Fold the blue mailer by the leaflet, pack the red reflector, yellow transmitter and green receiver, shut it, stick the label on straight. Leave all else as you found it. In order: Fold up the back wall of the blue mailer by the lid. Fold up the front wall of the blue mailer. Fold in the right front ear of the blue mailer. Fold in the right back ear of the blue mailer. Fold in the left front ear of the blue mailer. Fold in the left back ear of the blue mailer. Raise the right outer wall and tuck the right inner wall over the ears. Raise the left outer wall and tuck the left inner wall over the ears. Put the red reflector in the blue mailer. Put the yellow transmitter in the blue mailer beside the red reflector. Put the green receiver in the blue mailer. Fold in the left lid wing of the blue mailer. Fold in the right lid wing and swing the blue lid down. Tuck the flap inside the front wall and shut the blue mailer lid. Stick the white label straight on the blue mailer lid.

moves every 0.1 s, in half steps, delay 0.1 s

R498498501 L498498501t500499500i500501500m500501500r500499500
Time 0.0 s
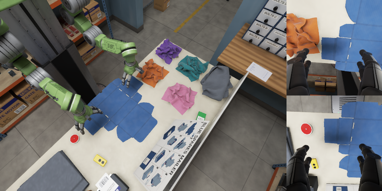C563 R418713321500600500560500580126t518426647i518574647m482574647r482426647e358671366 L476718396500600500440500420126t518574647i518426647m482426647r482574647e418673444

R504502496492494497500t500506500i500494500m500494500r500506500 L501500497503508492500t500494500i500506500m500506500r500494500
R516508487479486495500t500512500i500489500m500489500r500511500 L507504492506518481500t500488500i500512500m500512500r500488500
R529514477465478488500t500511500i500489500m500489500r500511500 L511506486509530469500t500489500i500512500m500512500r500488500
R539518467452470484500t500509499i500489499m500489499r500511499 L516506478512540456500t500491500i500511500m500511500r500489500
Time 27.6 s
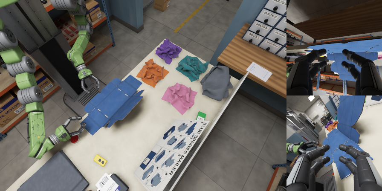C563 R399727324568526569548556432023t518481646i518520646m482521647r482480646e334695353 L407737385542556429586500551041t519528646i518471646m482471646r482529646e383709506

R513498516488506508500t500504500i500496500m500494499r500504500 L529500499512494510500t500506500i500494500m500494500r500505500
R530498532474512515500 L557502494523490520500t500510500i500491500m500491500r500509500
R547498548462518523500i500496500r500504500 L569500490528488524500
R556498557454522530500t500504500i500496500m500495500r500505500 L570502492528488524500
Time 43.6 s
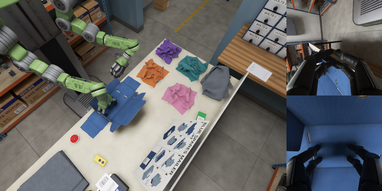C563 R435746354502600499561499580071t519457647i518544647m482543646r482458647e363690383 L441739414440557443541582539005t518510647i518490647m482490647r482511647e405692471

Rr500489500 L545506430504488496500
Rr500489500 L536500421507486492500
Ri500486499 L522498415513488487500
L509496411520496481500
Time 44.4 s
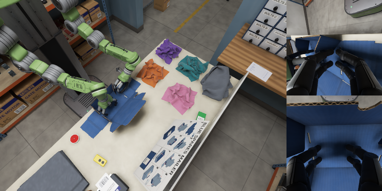C563 R435746354501600499560500580063t518458646i518537646m482543646r482456646e363690383 L448742384455578456556563554003t518510647i518491646m482490647r482511647e413693455

Ri500496501r500490501 L467502488510508488500
Ri500496501 L511500486500492500500
Ri500497501 L551498486491478509500i500497501
Rt500499500i500498501 L578496494483468515500
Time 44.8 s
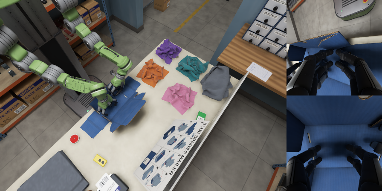C563 R435746354502600499560499580064t518458646i518538646m482543646r482457646e363690383 L443743381460585466565552555005t518510647i518490647m482489647r482511647e410693452

Ri500499502 L585496518478466518500
Rt501498500i500500502 L578496553476470519500i500501500
Ri500501502 L570496572475474517500
Ri500502502 L568498578475476517500
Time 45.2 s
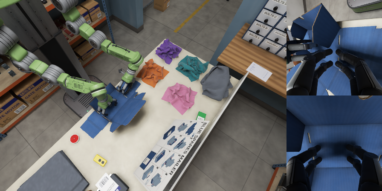C563 R435746354502600499560499580065t518457646i518538646m482543646r482457646e363690383 L460742384460573445544568559007t518510647i518488647m482489647r482511647e418693457

Rt500500501i500503502 L573498555478478513500
Rt499501500i500504502 L581498515485480510500
Ri500505502 L585498477492482506500
Ri500506502r500490501 L583498451496482502500
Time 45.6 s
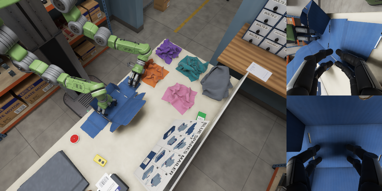C563 R435746353502600500561499580066t519457647i518539646m482543646r482457646e363690383 L476741395463558428527581552005t518511647i518489647m482489647r482511647e427692463

L572500435501484497500
Ri500507502 L561500425503486496500
Ri500508502 L528502436501490497500
Ri500509502 L478504460
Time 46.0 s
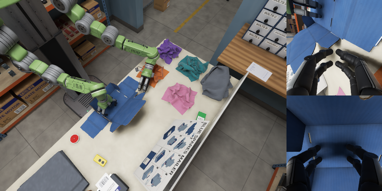C563 R435746353502600500561499580066t518457646i518539646m482543646r482457646e362690383 L493741383470557423520582553005t518511647i518489647m482489647r482511647e441685456

L436508489502504499500
Ri500510501 L420506511502516499500
Ri500511501 L418504519504526498500
L413502515507528496500
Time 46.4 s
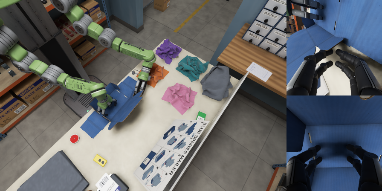C563 R434746353502600500561499580066t518457646i518540647m482543646r482458647e362690383 L484742380469557424522582553005t518511647i518489647m482489647r482511647e434690456

Ri500512501 L411500502514524493500
Rr500488501 L410498490522516487500
Ri500513501 L421498468532500484500i500499500
Ri500513501 L444500443536482482500
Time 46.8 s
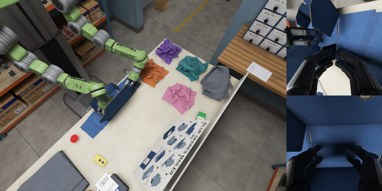C563 R434746353502600499561499580066t518457646i518540646m482543646r482458647e362690383 L464742382461567437536574557004t518511647i518490647m482489647r482511647e421693457

Ri500514501 L470502432534478483500
Ri500514501r500487501 L495504437527482487500m500498501
Ri500514501 L503504461516492492500
Ri500515501r500486501 L494500496507510496500m500497501
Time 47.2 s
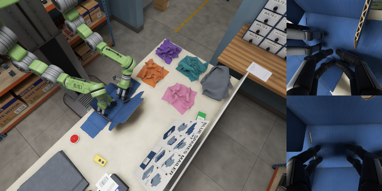C563 R434746353502600499560499580067t518457646i518541646m482543646r482459647e363690383 L457743370478585452534553578005t518511647i518489647m482491646r482511647e413692450

L482488527506526495500m500499500
Rr500485501 L474472547512536492500
Ri500516501 L476458546521532487500
Rr500485500 L488446533532518479500
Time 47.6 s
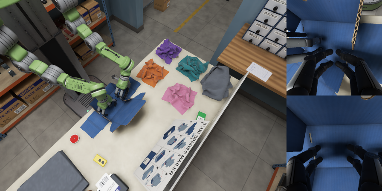C563 R434746353502600499560500580068t518457646i518541646m482543646r482459647e363690383 L454740374476589461548546575005t518511647i518489647m482489646r482511647e412690450

Ri500516501r500485500 L496452520529506481500
Ri500517501r500485500 L499476507515502490500
hold
hold
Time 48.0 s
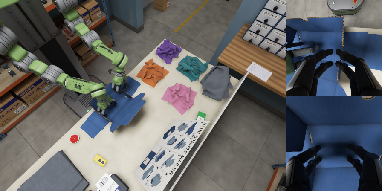C563 R434746353502600500560499580069t518457646i518542647m482543646r482456647e363690383 L453732380485597479559526577005t518511647i518489647m482489646r482511647e410685448

Ri500516500
hold
Rr500488500 L500500500
Rr500489500 L501500502
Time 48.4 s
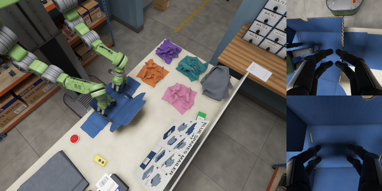C563 R434746353502600500560499580069t518458646i518542647m482543646r482455647e363690383 L453732380484597480559526577005t518511647i518489647m482489646r482511647e411685447

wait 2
Ri500517500
Rr500490501
L502498499t500503500i500497500m500498500r500503500
Rr500491501 L503486501506500495500t500508500i500492500m500492500r500508500
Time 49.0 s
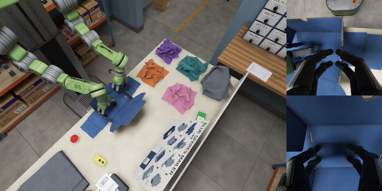C563 R434746353502600500560499580070t518458646i518543647m482543646r482455646e363690383 L453732380484597480559526577005t518511647i518489647m482489646r482511647e411685448

L504472504513500491500t500510500i500490500m500490500r500510500
L506462508518500487500
L506462508520500486500
Rr500492501 L506480508514500488500
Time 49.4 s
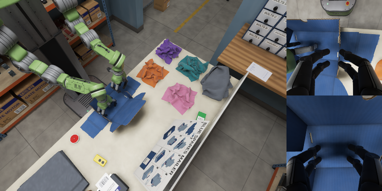C563 R434746353502600500560499580070t518458646i518544646m482543646r482456647e363690383 L454725382492599489560513579024t518520647i518480647m482480646r482520647e410681445

Ri500515500 L506498508510500493500
L504504504
Rr500492501 L503502501502500499500
hold
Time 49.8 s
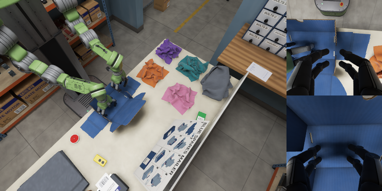C563 R434746353502600499560499580070t518458646i518544646m482543646r482456647e363690383 L456724383496600496561506579026t518521647i518479647m482479646r482521647e410679444

hold
R493504504t500503500i500505501m500497500r500498501 L511502490
R495476503t500509500i500494500m500491500r500507500 L522510482
R495436494503502501500t500512500i500490499m500488500r500511499 L522530482
R488404486504500498500t500512500i500490499m500488500 L514546488
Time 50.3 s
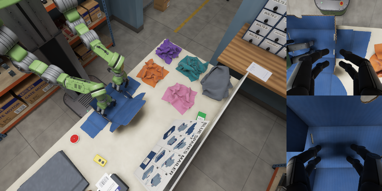C563 R434744353500600500560500580072t518461646i518548647m482540647r482455647e362689383 L458725381496600496561506579026t518521647i518479647m482479646r482521647e412679442

R468406471504500496500t500512500i500490500m500488500r500511500 L503546496
R451422460506500495500t500510500i500488500m500488500r500512500 L496536502
R450454454t500505500i500488500m500495500r500512500 L496520502
R461486454t500503500i500488500m500495500r500506500
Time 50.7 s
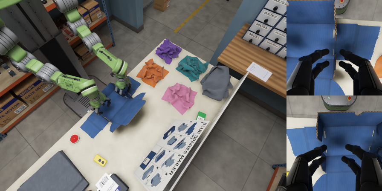C563 R428726347504600503560495580043t518476646i518535647m482526647r482469647e359681380 L460735380496600496561506579026t518521647i518479647m482479646r482521647e413683441

R479500472i500490500r500505500 L500502500
R494502492i500495500r500504500
Ri500499500r500501500
R497498504t500505499i500495498m500493498r500506498
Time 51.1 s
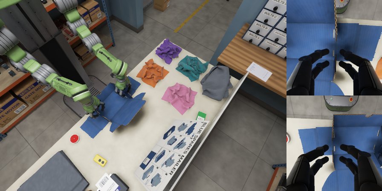C563 R423724340503600504560495580028t518479646i518522646m482521647r482477646e357680378 L460736379497600496561505579026t518521647i518479647m482479646r482521647e413684441

Rt501500500i500498500m500500501r500501500
Rt500499500m500501500
Ri500501501 L496498502
R497498499
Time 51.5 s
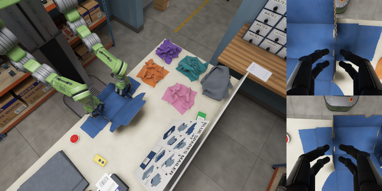C563 R423724341503600504560495580024t519480646i518520646m482519647r482480646e357680378 L460736379497600496561505579026t518521647i518479647m482479646r482521647e413684441

R496498502
hold
Re507508496
hold
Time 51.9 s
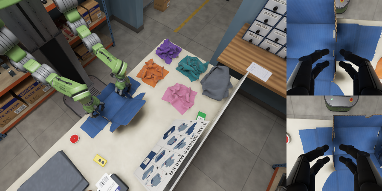C563 R423724341503600504560495580026t518479646i518521646m482521646r482479646e357680378 L460736379497600496561505579026t518521647i518479647m482479646r482521647e413684441

Lm500510498r500489498
Lm500511497r500488497
Lm500511497r500488496
Lm500510497r500489496
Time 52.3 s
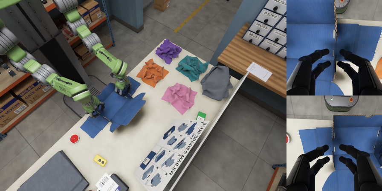C563 R423724341503600504560495580026t518479646i518521646m482521646r482479646e357680378 L460736380497600496561505579026t518521647i518479647m482485645r482514645e413684441

Lm500510497r500490497
Lm500509497r500491497
Lm500510496r500490496
Lr500489495
Lr500488494
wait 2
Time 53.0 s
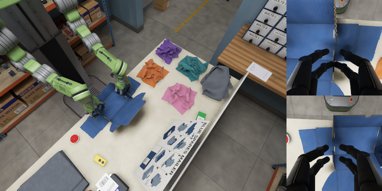C563 R423724341503600504560495580026t518479646i518521646m482521646r482479646e357680378 L460736380497600496561505579026t518521647i518479647m482492644r482506643e413684441

L490504507
R498500501 L482512513
R494512505 L478518518
R488528508e496506502 L478522518e485524514
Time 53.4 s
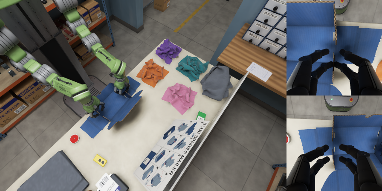C563 R423724341503600504560495580026t518479646i518521646m482521646r482479646e357680378 L458737381497600496561505579026t518521647i518479647m482492644r482506643e411685442

R490544507 L480526514
R493552504 L486524512
R496546502 L492514506
R498536501
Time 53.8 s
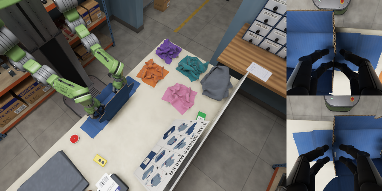C563 R421734342503600504560495580026t518479646i518521646m482521646r482479646e354684379 L454742384497600496561505579026t518521647i518479647m482492644r482506643e408689446

R499520503
hold
hold
hold
hold
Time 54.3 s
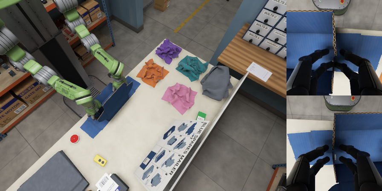C563 R421738342503600504560495580026t518479646i518521646m482521646r482479646e354687380 L454742384497600496561505579026t518521647i518479647m482492644r482506643e408690446

R497498499t500502500i500498500m500498500r500502500
Rt500504500i500495500m500496500r500504500
Rm500496500r500504500
R498500501t500504500i500495500m500496500r500504500
Rt500504500i500495500m500496500r500505500
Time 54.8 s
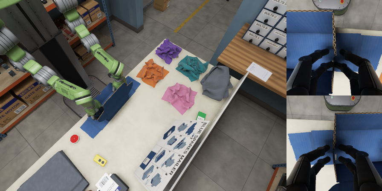C563 R421738342503600504560495580019t518482646i518517646m482518646r482482646e354687380 L454742384497600496561505579026t518521647i518479647m482492644r482506643e408690446

Rt500504500i500495500m500496500
Rt500504500i500495500m500496500r500505500
Rt500504500i500495500m500496500r500505500
R499500503t500504500i500495500m500496500r500505500
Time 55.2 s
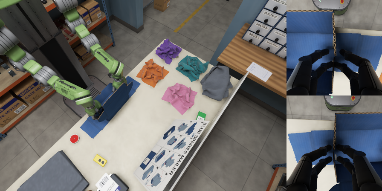C563 R421738342503600504560495580009t518487646i518512647m482514646r482487646e354687380 L454742384497600496561505579026t518521647i518479647m482492644r482506643e408690446

R499502503502500499500t500504500i500495500m500495500r500505500
R501510502506500495500t500504500i500495500m500495500r500505500
R502518499512500489500t500499500i500499500m500495500r500505500
R504524498520500486500t500501500i500497499m500498499r500503499
